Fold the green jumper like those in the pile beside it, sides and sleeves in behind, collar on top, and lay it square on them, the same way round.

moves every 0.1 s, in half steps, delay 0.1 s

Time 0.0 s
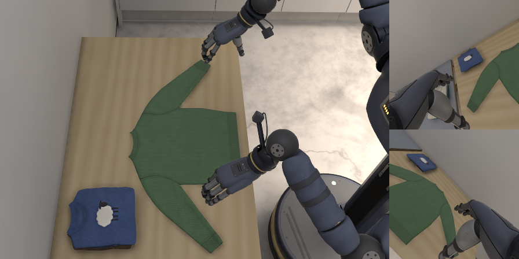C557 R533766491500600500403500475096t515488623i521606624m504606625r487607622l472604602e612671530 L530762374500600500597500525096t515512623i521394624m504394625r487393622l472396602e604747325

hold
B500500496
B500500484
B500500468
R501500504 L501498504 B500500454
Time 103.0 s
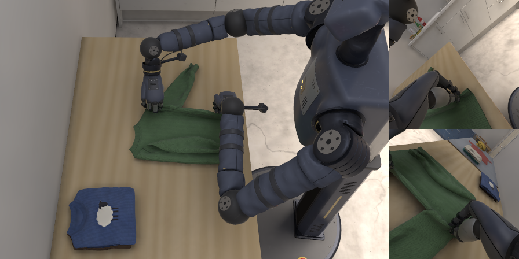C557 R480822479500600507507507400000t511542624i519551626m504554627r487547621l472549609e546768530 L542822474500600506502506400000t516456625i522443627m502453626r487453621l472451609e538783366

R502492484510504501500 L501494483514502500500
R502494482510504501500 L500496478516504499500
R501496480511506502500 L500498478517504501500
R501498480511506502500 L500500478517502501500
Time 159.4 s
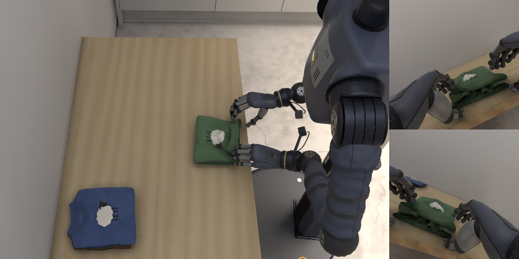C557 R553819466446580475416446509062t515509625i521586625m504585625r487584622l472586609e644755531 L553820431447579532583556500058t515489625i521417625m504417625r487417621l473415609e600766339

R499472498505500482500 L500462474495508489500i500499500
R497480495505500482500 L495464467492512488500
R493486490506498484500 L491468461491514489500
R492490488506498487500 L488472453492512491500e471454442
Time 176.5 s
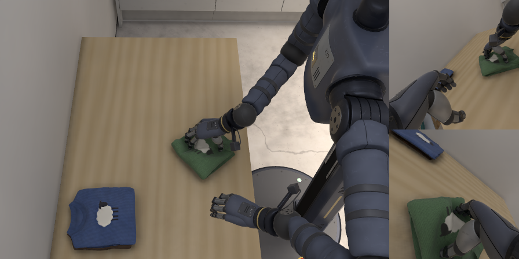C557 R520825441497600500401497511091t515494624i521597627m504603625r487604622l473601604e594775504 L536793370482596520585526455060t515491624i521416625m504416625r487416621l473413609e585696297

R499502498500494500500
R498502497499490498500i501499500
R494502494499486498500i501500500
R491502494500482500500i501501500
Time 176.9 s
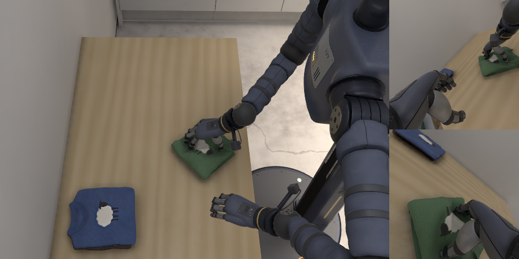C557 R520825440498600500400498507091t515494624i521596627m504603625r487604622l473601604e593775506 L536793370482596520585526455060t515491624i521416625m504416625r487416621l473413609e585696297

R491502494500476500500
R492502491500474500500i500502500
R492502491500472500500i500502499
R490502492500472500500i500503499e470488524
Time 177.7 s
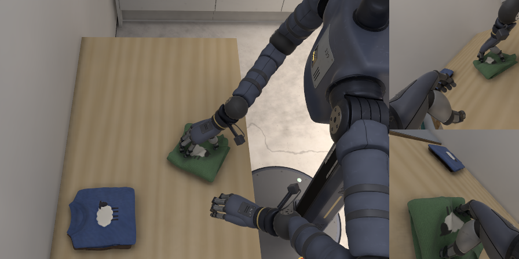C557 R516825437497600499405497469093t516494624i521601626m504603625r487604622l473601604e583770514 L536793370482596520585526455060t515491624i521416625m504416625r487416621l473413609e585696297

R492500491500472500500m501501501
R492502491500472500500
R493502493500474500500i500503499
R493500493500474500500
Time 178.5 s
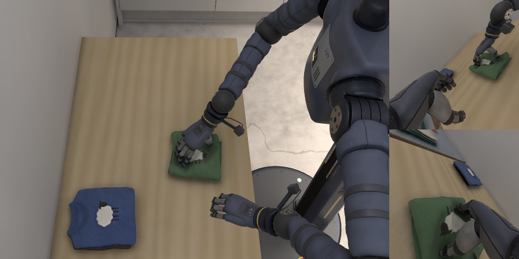C557 R513825433499600498425498433095t517494624i521605624m504604626r487604622l473601604e569763520 L536793370482596520585526455060t515491624i521416625m504416625r487416621l473413609e585696297

R493500490500474500500t499500500i500501500
R493500490500472500500
R494502492500472500500i501500500e457470504
R494502492500474500500i500499500
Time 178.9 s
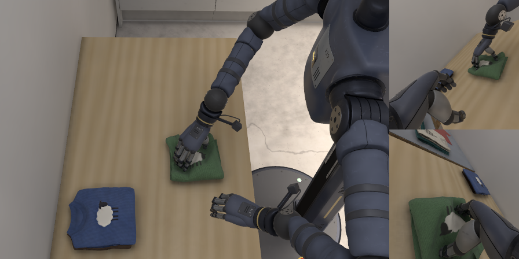C557 R512825431498600498441497419095t517494624i521605624m504603626r487604622l473601604e561758521 L536793370482596520585526455060t515491624i521416625m504416625r487416621l473413609e585696297

R494502492499474498500
R495500489499472498500i500499500m500500499
R493500490500472500500
R494502492500474500500
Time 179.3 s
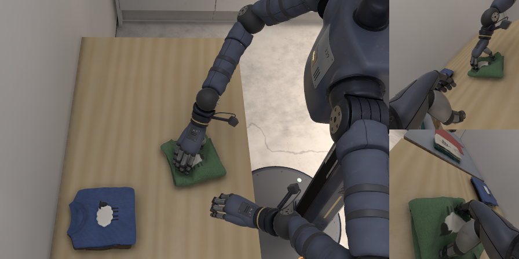C557 R510825429499600498458498409095t517494624i521604624m504603625r487604622l473601604e553752520 L536793370482596520585526455060t515491624i521416625m504416625r487416621l473413609e585696297

R494502492500474500500
R494500492500474500500i500499500
R496500493500474500500t499501500
R497500492499472498500i500497501m500500501
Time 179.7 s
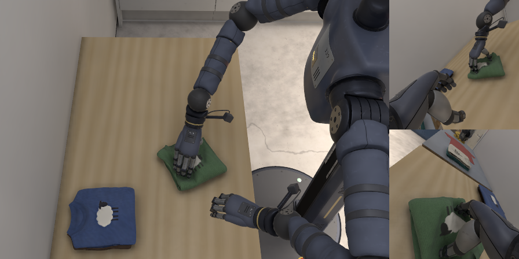C557 R509825427500600498477498403094t517494624i521603624m504603625r487604622l473601604e546747517 L536793370482596520585526455060t515491624i521416625m504416625r487416621l473413609e585696297

R497502492499472498500i500496502
R498502494500472500500i500495502
R498500494498472501500i500494501m500501500
R498500497498474501500t498500500
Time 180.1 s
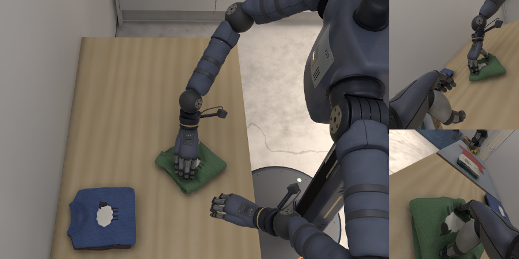C557 R509825425500600497498497400092t517494624i521600626m504603626r487604622l473601604e544746512 L536793370482596520585526455060t515491624i521416625m504416625r487416621l473413609e585696297

R499502496500474500500i500498500
R499502496500472500500
R498502494500472500500i501498501
R498502497500474500500
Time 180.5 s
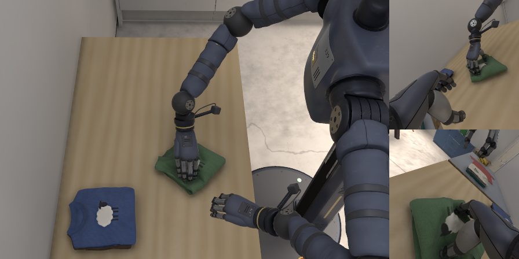C557 R509825424501600497518497402092t516494624i521598626m504603625r487604622l473601604e543747507 L536793370482596520585526455060t515491624i521416625m504416625r487416621l473413609e585696297

R498500497500474500500i501497501
R498502497500472500500
R498502497501472502500
R501502497501472502500
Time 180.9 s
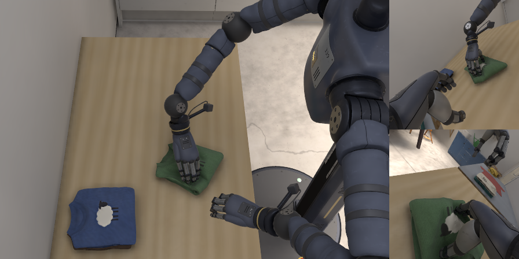C557 R508825424502600497538496407091t516494624i521596627m504603625r487604622l473601604e541746500 L536793370482596520585526455060t515491624i521416625m504416625r487416621l473413609e585696297

R499502498500472500500i500499500
R499502498500474500500
R499502498502474499500
R499502498502474499500
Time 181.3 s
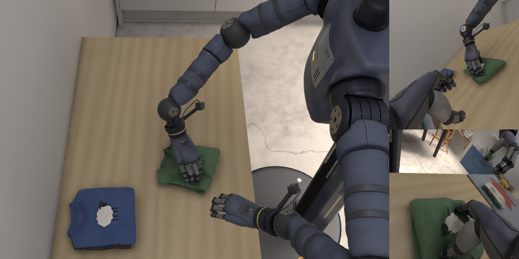C557 R508825423502600497555497417091t516494624i521596627m504603625r487604622l473601604e539745493 L536793370482596520585526455060t515491624i521416625m504416625r487416621l473413609e585696297

R499502498500476500500
R500502500501478502500t500501500
R500500500501484502500
R500502500500488500500
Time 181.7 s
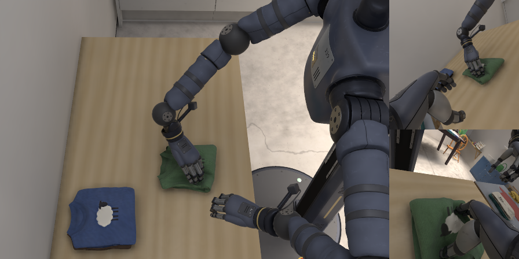C557 R508825423502600498569497428091t516494624i521596627m504603625r487604622l473601604e539744486 L536794370482596520585526455060t515491624i521416625m504416625r487416621l473413609e585696297

R501502502
hold
hold
hold
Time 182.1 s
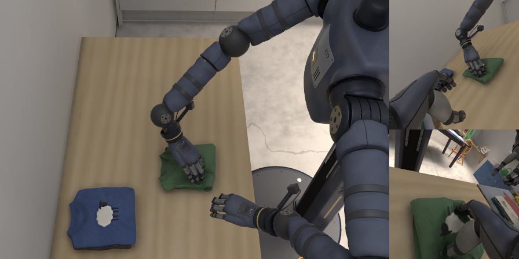C557 R508825423502600498572497430091t517494624i521596626m504603625r487604622l473601604e538743485 L536793370482596520585526455060t515491624i521416625m504416625r487416621l473413609e585696297

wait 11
Ri500498501
hold
Ri500498500
Ri500499500
Ri500501499
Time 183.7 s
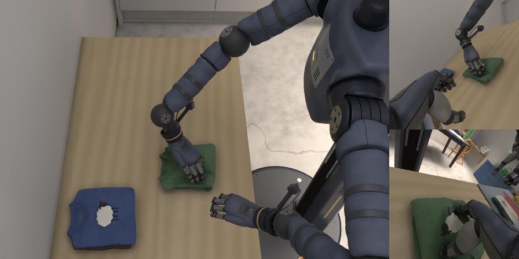C557 R508825423502600498572497430090t517494624i520595627m504604625r487604622l473601604e538743485 L536793370482596520585526455060t515491624i521416625m504416625r487416621l473413609e585696297

Ri501502500
hold
Ri501501500
hold
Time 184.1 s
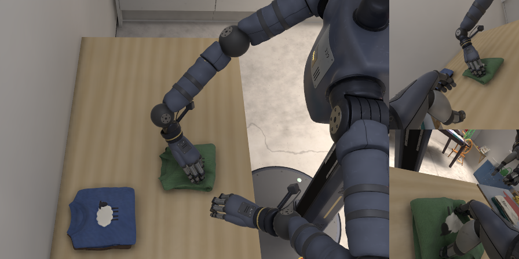C557 R508825423502600498572497430092t517494624i521598627m504604625r487604622l473601604e538743485 L536793370482596520585526455060t515491624i521416625m504416625r487416621l473413609e585696297

Ri500502499
R500502500i500504499
Ri500506498
Ri501507498
Ri501506498m500499500
Ri501506498
Ri500506498
hold
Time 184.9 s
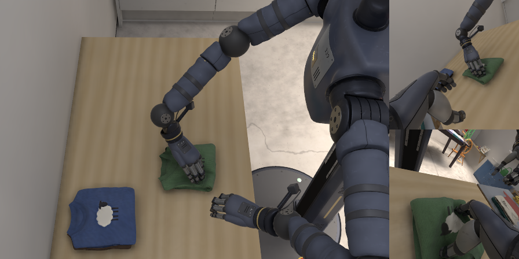C557 R508825423502600498572497430093t516494624i521601626m504604625r487604622l473601604e538743485 L536793370482596520585526455060t515491624i521416625m504416625r487416621l473413609e585696297

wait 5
Ri501501500
hold
hold
Ri500499500
hold
hold
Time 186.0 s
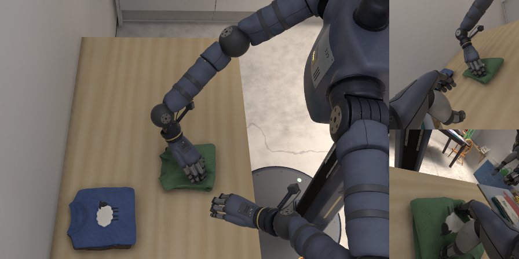C557 R508825423502600498572497430095t517494623i521605624m504603625r487604622l473601604e538743485 L536793370482596520585526455060t515491624i521416625m504416625r487416621l473413609e585696297

Ri500499501
hold
hold
Ri499498500
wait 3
